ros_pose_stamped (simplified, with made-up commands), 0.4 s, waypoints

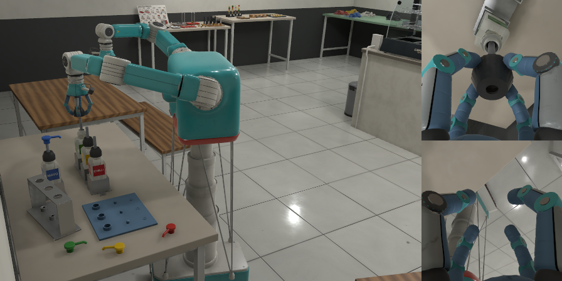R 399 -423 297, -1 0 -100, -93 -36 1, 49, tips 0 -31 123, 31 0 123, 0 31 123, -31 0 123. L 508 -25 246, 0 1 -100, 1 100 1, 38, tips 0 26 122, 25 0 123, 0 -25 123, -26 0 123. Base. Camera 303 1678 825, -18 -90 -39, -98 19 2
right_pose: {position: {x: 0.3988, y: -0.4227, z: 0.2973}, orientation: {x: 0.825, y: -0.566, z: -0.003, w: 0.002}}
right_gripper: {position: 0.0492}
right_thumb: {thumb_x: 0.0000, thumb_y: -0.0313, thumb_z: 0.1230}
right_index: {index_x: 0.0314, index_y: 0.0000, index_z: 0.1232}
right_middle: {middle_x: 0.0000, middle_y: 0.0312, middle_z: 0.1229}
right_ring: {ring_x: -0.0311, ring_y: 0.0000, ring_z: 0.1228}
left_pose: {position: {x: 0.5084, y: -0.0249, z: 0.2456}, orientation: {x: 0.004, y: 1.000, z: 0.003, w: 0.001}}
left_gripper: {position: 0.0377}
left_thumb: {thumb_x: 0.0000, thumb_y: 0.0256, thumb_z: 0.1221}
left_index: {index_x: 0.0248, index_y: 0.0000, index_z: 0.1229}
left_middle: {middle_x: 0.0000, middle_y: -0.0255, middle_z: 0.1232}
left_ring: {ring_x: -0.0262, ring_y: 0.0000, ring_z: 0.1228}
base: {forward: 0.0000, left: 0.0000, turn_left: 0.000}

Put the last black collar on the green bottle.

right_pose: {position: {x: 0.3989, y: -0.4226, z: 0.2973}, orientation: {x: 0.825, y: -0.566, z: -0.003, w: 0.002}}
right_gripper: {position: 0.0488}
right_thumb: {thumb_x: 0.0000, thumb_y: -0.0309, thumb_z: 0.1229}
right_index: {index_x: 0.0310, index_y: 0.0000, index_z: 0.1232}
right_middle: {middle_x: 0.0000, middle_y: 0.0305, middle_z: 0.1227}
right_ring: {ring_x: -0.0306, ring_y: 0.0000, ring_z: 0.1227}
left_pose: {position: {x: 0.5062, y: -0.0233, z: 0.2129}, orientation: {x: 0.005, y: 1.000, z: 0.003, w: 0.001}}
left_gripper: {position: 0.0228}
left_thumb: {thumb_x: 0.0000, thumb_y: 0.0118, thumb_z: 0.1157}
left_index: {index_x: 0.0048, index_y: 0.0010, index_z: 0.1139}
left_middle: {middle_x: -0.0010, middle_y: -0.0063, middle_z: 0.1160}
left_ring: {ring_x: -0.0072, ring_y: 0.0010, ring_z: 0.1156}
base: {forward: 0.0001, left: 0.0000, turn_left: 0.000}
